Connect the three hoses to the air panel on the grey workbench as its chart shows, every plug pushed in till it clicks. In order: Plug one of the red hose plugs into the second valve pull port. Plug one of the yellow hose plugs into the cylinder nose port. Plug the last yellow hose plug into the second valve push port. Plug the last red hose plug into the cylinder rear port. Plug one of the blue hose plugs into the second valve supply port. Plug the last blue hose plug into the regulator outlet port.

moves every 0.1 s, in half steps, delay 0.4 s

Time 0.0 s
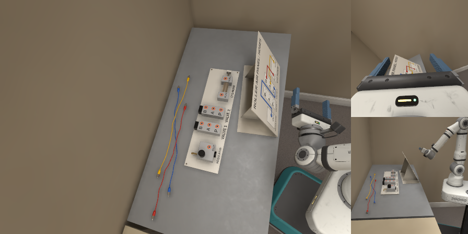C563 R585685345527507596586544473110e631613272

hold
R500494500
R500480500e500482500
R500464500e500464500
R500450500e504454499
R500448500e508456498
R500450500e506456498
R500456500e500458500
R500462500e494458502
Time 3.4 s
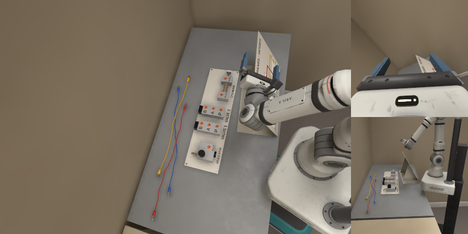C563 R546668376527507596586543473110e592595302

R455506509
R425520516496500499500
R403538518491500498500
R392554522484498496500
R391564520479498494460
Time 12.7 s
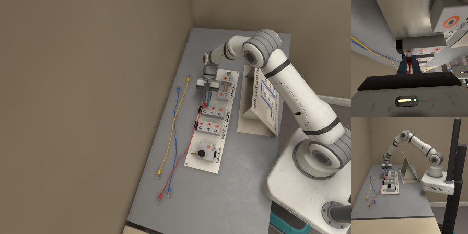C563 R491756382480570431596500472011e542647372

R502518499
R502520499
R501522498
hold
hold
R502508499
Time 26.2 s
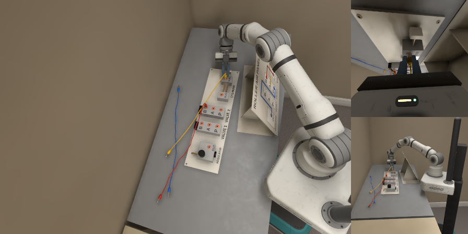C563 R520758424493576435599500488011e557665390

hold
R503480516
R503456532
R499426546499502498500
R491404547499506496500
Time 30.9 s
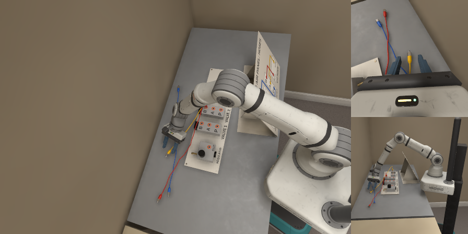C563 R440766326459571442418500558045e514649339

R495520491
R499516496
R499514498
R499512498
R500508500
R500506500
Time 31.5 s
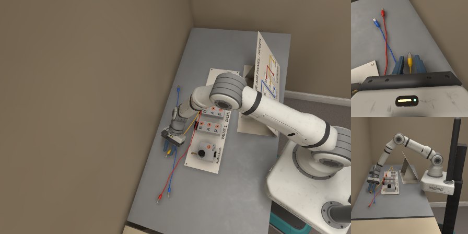C563 R439770324459571443419500559029e512651337

hold
hold
R500506500500500500470
hold
hold
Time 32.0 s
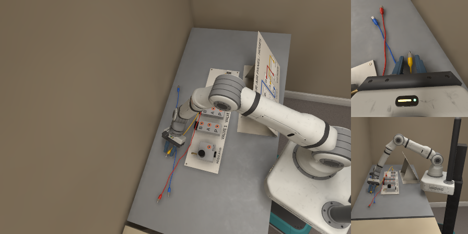C563 R438772324458571443419500559029e512653338

hold
hold
hold
R498492501
R501468502
R506434507506500498500
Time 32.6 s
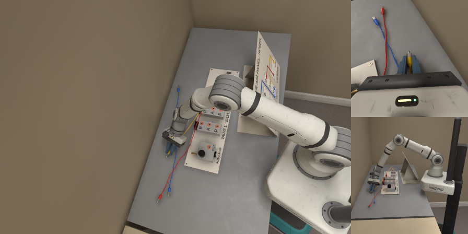C563 R439772323459570442419501558012e512653338

R519408513513500496500
R533400526528498490500
R549406540544494481500
R563416552557492475500
R573428562563492473500
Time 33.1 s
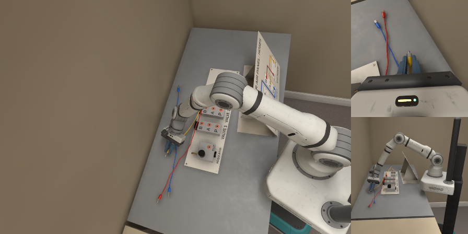C563 R439766324459571443419500559012e514648337

R581442568562490471500
R589454576564490469500
R594466579563490467500
R597476580563492467500
R599488581563492465500
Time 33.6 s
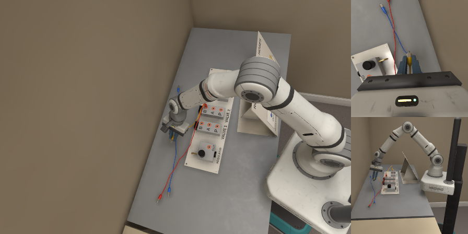C563 R452743335473593475415490552012e531623327

R599498581562492463500
R597512580560492462500
R594528577558492462500
R580544566547494467500
R562558548531496478500
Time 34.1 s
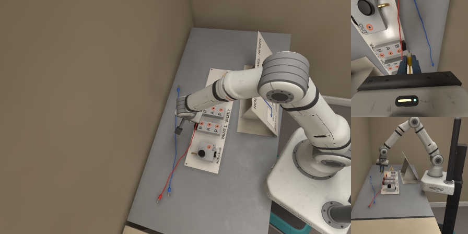C563 R476735356499596528408488538012e540614320

R543562531517498489500
R524556516
R510538505
hold
hold
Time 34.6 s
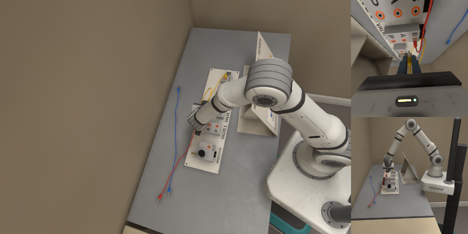C563 R497743374519573566404499529012e532620322

R500500500
hold
hold
hold
hold
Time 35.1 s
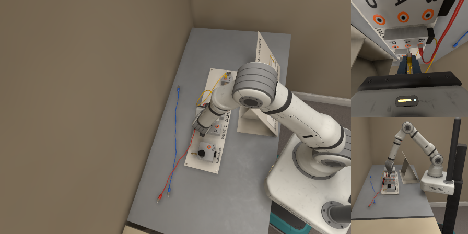C563 R500751377520570569404499528012e527626325

R503506503
R507514508
R509518508
R506516507
R503512503
R501512502
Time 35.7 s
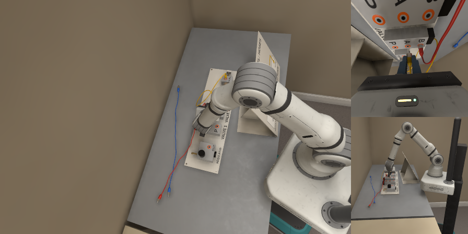C563 R500752377520570568404500528012e527626325

R500510500
R500508500
R500508500
R500508500
hold
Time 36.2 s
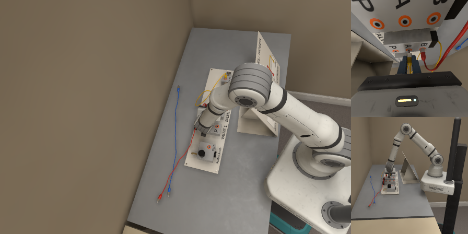C563 R501756379520570568404500528012e525629327

hold
hold
hold
R499508498
R502512499
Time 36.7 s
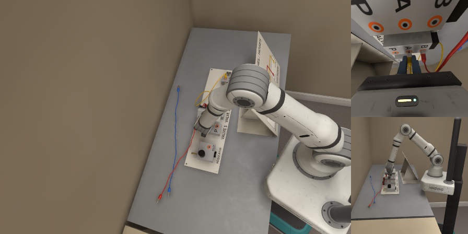C563 R501757379520569569404500528012e524630327

R502516499
R500518500
R500522500
R500524500
hold
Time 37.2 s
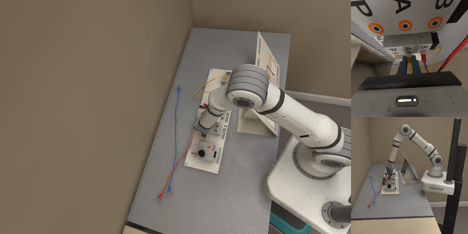C563 R501758379520569569404499528012e523631327

hold
R500510500496500499500
R500502500
hold
hold
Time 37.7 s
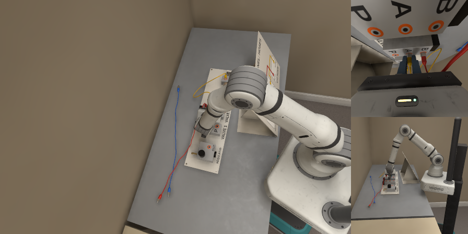C563 R501759379520569570404499528012e522632328

R500500500500500500500
hold
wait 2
R500500500500500500512
hold
hold
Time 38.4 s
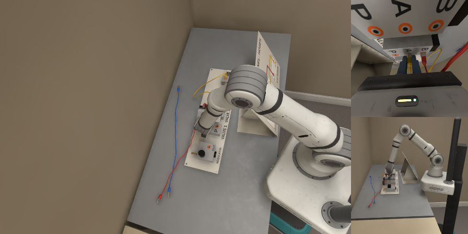C563 R501759379520570569404500528012e523631328

hold
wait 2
R494484481
R486464460
R475444436499500502500
R464432421495500504500
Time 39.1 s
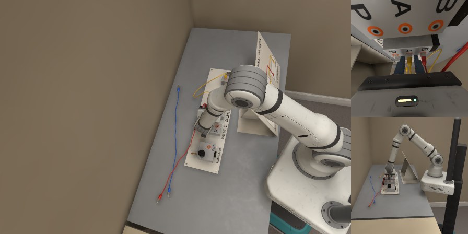C563 R501759379520570569404500528024e523631328

R454430407488502508500
R446436401477502513522
R440444397466502518500
R433450395457504523500
R428456392452504527500
